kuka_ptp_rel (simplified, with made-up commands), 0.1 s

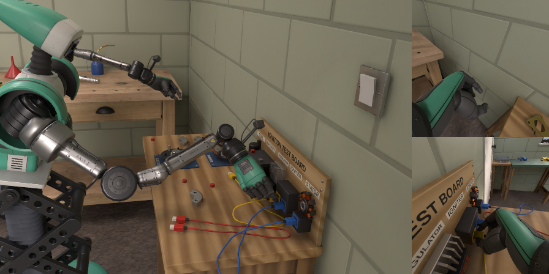R joints 60 19 -23 71 -16 -91 115, 720 -352 54, 61 -6 -79, -10 -99 0, 3, tips 10 35 123, 15 61 126, 7 45 63, -10 43 56, -22 42 51. L joints 28 105 -24 122 46 -44 130, 558 410 142, 61 -36 -71, -50 -86 0, 15, tips 14 -26 124, 15 -68 125, 7 -43 74, -10 -41 66, -22 -39 60. Torso joints 179. Base. Camera 311 -1246 598, 21 91 -36, 98 -21 3

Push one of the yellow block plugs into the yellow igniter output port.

R: PTP_REL {A1 -3.05, A2 0.82, A3 0.07, A4 2.85, A5 -2.01, A6 2.91, A7 4.02}
R: GRIP(0.0)
L: PTP_REL {A1 -0.16, A2 -0.23, A3 0.22, A4 -0.12, A5 0.02, A6 -0.14, A7 -0.19}
L: GRIP(15.2)
